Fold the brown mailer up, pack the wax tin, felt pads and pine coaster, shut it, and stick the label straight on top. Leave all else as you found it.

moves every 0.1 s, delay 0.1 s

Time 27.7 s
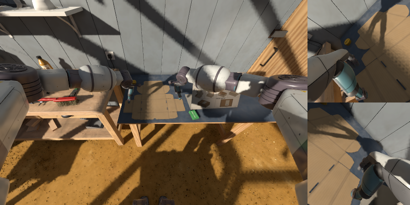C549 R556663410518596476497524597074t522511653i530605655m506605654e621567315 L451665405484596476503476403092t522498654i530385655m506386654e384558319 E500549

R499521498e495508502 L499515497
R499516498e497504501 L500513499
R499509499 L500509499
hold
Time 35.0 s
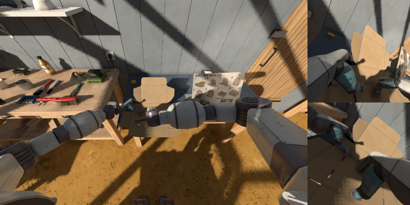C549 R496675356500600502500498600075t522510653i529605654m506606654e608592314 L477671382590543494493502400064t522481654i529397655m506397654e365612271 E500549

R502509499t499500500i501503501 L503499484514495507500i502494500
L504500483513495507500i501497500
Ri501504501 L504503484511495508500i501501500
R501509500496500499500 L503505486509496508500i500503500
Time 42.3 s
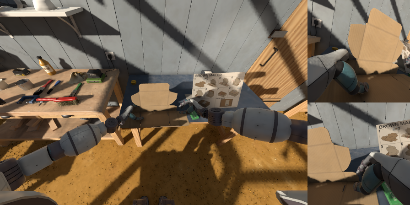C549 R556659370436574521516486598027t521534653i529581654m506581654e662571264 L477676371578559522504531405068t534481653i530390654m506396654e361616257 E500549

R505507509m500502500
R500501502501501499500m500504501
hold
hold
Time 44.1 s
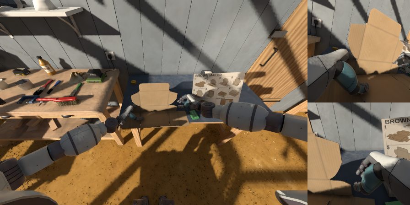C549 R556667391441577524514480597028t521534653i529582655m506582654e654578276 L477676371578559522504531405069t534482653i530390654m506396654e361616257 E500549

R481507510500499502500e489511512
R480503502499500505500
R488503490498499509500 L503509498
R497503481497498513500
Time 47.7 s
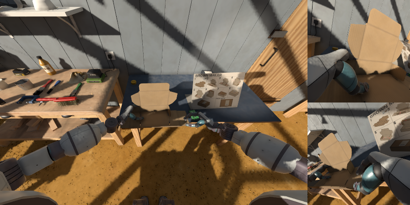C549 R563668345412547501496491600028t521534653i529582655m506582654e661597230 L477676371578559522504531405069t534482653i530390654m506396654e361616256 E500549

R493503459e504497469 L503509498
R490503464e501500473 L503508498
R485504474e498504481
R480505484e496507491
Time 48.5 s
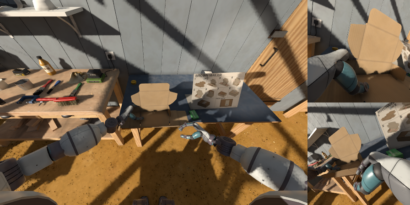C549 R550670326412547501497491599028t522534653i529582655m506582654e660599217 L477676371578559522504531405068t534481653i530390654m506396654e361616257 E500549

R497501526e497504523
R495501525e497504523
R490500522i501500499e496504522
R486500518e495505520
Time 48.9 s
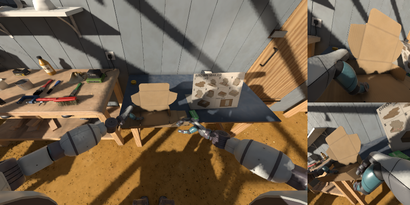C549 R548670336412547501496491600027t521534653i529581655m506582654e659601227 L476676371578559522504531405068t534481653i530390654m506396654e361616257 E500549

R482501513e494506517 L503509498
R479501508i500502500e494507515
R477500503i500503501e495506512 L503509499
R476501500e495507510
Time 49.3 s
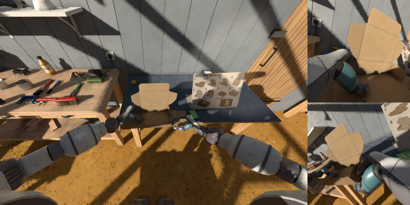C549 R540670341412547501496491600027t521534653i530581654m506582654e656604234 L476676371578559522504531405068t534481653i530390654m506396654e361616256 E500549

R476501499e494507510
R476501498e494507510
R475500499e493507511
R476501499
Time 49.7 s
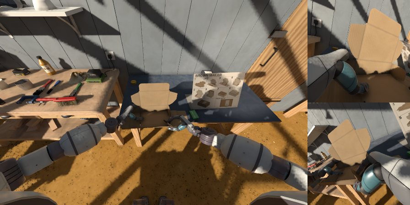C549 R529670340412547501496491599028t521534653i530583655m506582654e654607238 L477676371578559522504531405068t534481653i530390654m506396654e361616257 E500549

R485501500
R498501500i500499500
R517499501
R533497502e512485487
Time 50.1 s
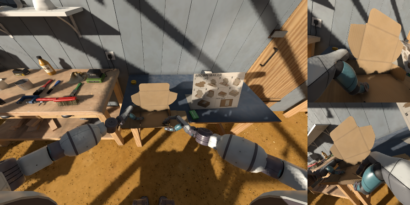C549 R525669340412547501496491599029t521534653i530583655m506583654e652609241 L477676371578559522504531405068t534481653i530390654m506396654e361616257 E500549

R541497502m500499500e513485482
R540497502500501500500t500498500i500502500m500502500e510489478
R538499499500504501500t500494500i500505500m500505500e507496471
R534499496501507501500t500491500i500509500m500509500
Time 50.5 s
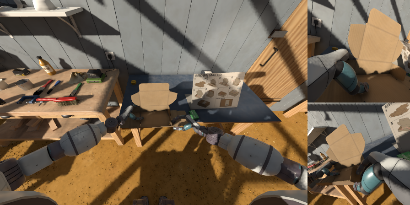C549 R542668340412547503498490600030t521533653i530583655m506583654e657604234 L476676371578559522504531405068t534482653i530390654m506396654e361616257 E500549

R528502492502509502500t500489500i500510500m500511500
R524501491503510502500t500489500i500511500m500511500
R522504489503512502500t500489500i500511500m500511500e485520450
R520504488504514502500t500489500i500511500m500511500e478524445
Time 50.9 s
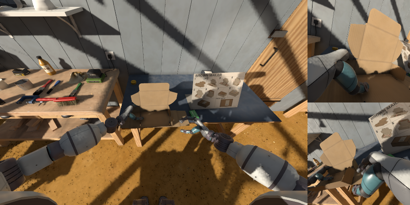C549 R554668337412545516511487599055t521520653i530596655m506596655e656606216 L476676371578559522504531405068t534481653i530390654m506396654e361616257 E500549

R522506487504514503500t500492500e472527442
R528508488503512502500e471523447
R534509491502510502500e477515458
R540511495501506501500 L503508499
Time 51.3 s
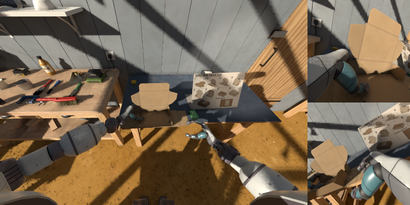C549 R566670333416542534530483594073t521511653i530605655m506605654e646615194 L477676371578559522504531405068t534481653i530390654m506396654e361616257 E500549

R538512498
R522506501 L503509499
hold
hold
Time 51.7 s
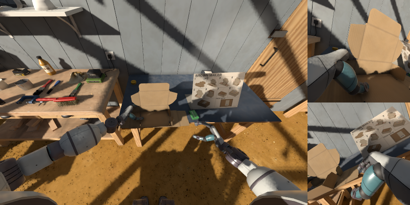C549 R578673331417541537533483593074t521511653i530605655m506605654e645614187 L476676371578559522504531405068t534481653i530390654m506396654e361616256 E500549

hold
hold
R499514506
R497527510
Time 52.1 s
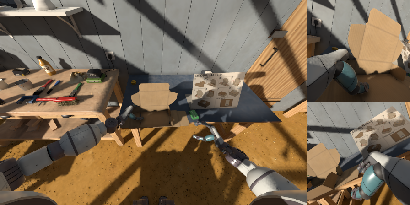C549 R578673332417541537533483593074t521511653i530605655m506605654e645614187 L477676371578559522504531405068t534481653i530390654m506396654e361616257 E500549

R495529511
R491524510
R485518508
R479512506
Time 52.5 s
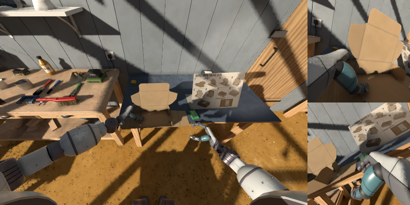C549 R575685336416540537533483593073t521511653i530605655m506604654e640622192 L477676371578559522504531405068t534481653i530390654m506396654e361616257 E500549

R475507504m500503500
R473501504500500500500
R480488503m500504500
R490475504i500501500m501505500
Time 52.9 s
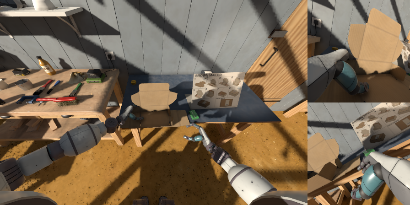C549 R564687337417540538534483592072t521511653i530605655m505602654e634628193 L476676371578559522504531405068t534481653i530390654m506396654e361616257 E500549

R495469505502499498500
R494470505503498496500m502509501
R490472506505498492500m502511501
R486476505507498489500i500501500m500501500 L503510499
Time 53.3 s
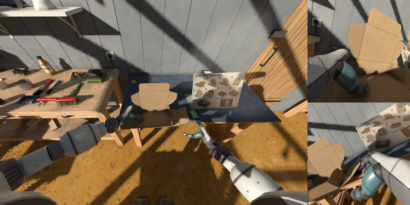C549 R562674338418543539533479592075t521511653i530605655m506607655e638625193 L477676371578559522504531405068t534481653i530390654m506396654e361616257 E500549

R482479504510498487500m499498500
R480480503511499486500m499497500
R479482501511500486500
R478484500511500486500m500499500
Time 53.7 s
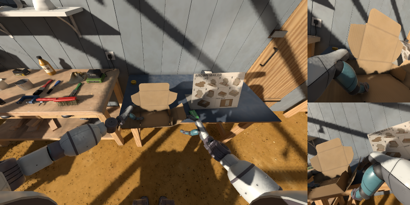C549 R554665339427552545526460588075t521511653i530606655m506606655e636626193 L477676371578559522504531405068t534482653i530390654m506396654e361616257 E500549

R478487499510500487500
R479489498510501489500 L503509498
R480491498510501490500e475517490
R480493499509501491500i500499499e474516491
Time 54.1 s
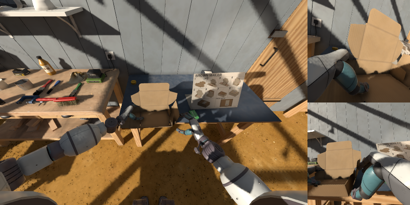C549 R546660339438557554518443580075t521511653i530606655m506606655e628632189 L476676371578559522504531405068t534481653i530390654m506396654e361616257 E500549

R480495500507501493500e475516493
R480497501506501495500e477515495
R481498502e484511501
R482498505502500499500e490508507
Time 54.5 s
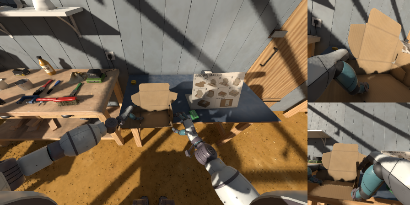C549 R537658339445557561513434574075t521511653i529605654m506606655e618639187 L477676371578559522504531405068t534481653i530390654m506396654e361616257 E500549

R485500508i501500501e494507512
R487502512e497507515
R489502515e499506519
R490503517499499500500t501500500e503504523
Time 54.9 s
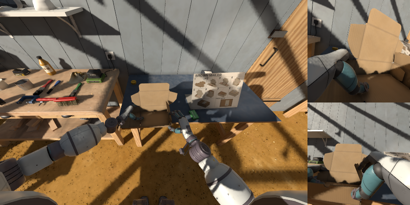C549 R531657343446557562513433573075t521510653i530606655m506606655e614643191 L476676371578559522504531405068t534481653i530390654m506396654e361616257 E500549

R489506515496496500500e517496531
R486508511494493501500t501501500e531487539
R486510508490491501500e543477549 L503509499
R487513507487491501500t501503500i500498500e549469557
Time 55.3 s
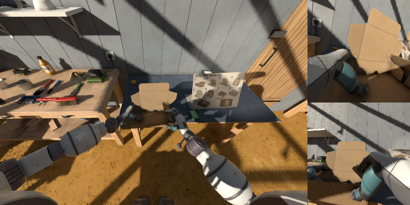C549 R526660348441559555508437577078t521508653i530606655m506606655e620642203 L477676371578559522504531405068t534481653i530390654m506396654e362616257 E500549

R492516506485490500500t501504500i500499500e549462562 L503510499
R498517506485490499500t500505500i500498500e544459558
R502511504490493499500t500507500i500497500m500497500e528470538
Re513485517
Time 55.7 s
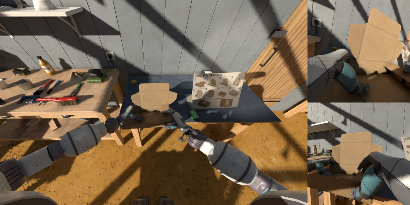C549 R523665349435568535498453588074t522511653i530604655m506608654e638628226 L477676371578559522504531405068t535481653i530390654m506396654e362616256 E500549

Ri500497500m499496500
R501502501t499503500m499495500
R501502502t499502500 L503509499
R502502501499498498500t499501500
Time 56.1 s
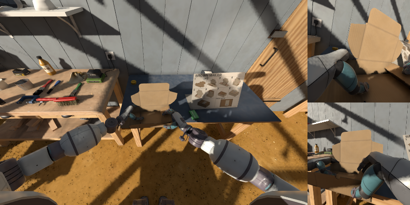C549 R523665348435568533496454589070t523514653i530601655m506607655e641625229 L477676371578559522504531405068t535481653i530390654m506396654e362616257 E500549

R504501499498492492500e521471526
R506500497497488487500e529455540
R508499497497487486500t499497500i500504500m500498500e528450543
R508500497498486486500t499496500i500505500m500499500e523453540
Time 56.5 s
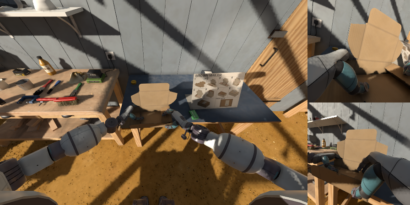C549 R524665347441577524480457588068t522515653i530601655m506606655e648615239 L477676371578559522504531405068t534481653i530391654m506396654e362617256 E500549

R507500498499486485500e517456538
R507499500500486485500t500498500m499498499e512458537
R506499501501485486500m499497499e509461535
R506500502501484486500e506464533
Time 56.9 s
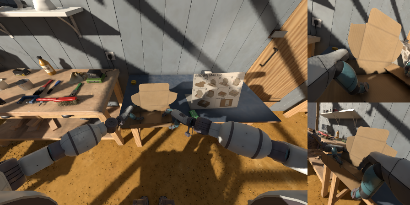C549 R527665346455588515454463580075t521511653i530606655m506608655e655598254 L477676371578559522504531405068t535481653i530391654m506396654e362616257 E500549

R506499503502484485500t500504500i500497500m500499500e502468531
R505499505504484485500t500506500i500495500e500472528
R504499506505483486500m500499500e498473528
R503500507506483486500t500501500i500499500e496473528
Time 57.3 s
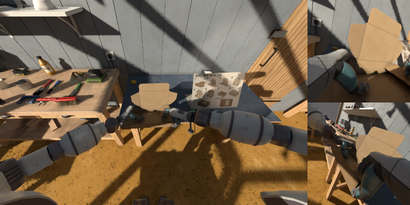C549 R530665347471595512429470564070t521515653i530602655m506608654e656585266 L477676371578559522504531405068t535481653i530391654m506396654e362616257 E500549

R502500508508483487500t500504500i500498500m500498500
R501500509509483488500t500503500
R500501510510483489500
R499501511511483491500
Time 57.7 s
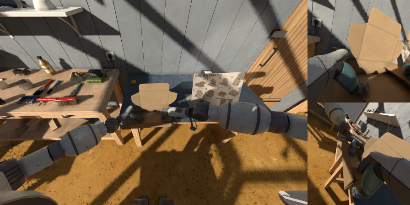C549 R531664351485597521411478540065t522518653i530600655m506606654e655575277 L477676371578559522504531405068t534481653i530391654m506396654e362617257 E500549

R499502510511483493500t500505500i500496500m500496500
R498502510511482495500t500504500e491473524
R498503510511482496500e489468528
R498504510510485495500e487470527
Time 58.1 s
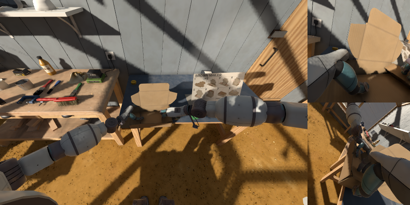C549 R530664355487593535402482512058t522522653i530598655m506603654e651566286 L477676371578559522504531405068t534481653i530391654m506396654e362616257 E500549

R497506508507488491500e487484521
R497507508504493486500
R497511506501498483500
R497511507501500482500
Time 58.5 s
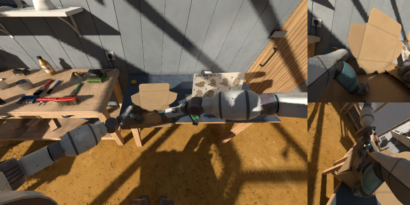C549 R530667358495591542400497496057t522522653i530597655m506602654e647560294 L477676371578559522504531405068t535481653i530391654m506396654e362616257 E500549

R498508507501501484500t500503500i500496500m500497500
hold
R501502502500500497500t500503500
Rt500503500i500496500m500497500
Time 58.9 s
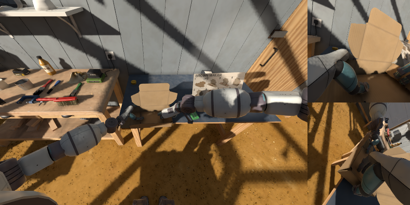C549 R530669360511590543401514496053t522525653i530596655m506600654e642564299 L477676371578559522504531405068t535481653i530391654m506396654e362616256 E500549

Rt500503500i500495500
Rt500503499i500494499m500497500
Rt500503499i500494499m500497500
Rt500503499i500494499
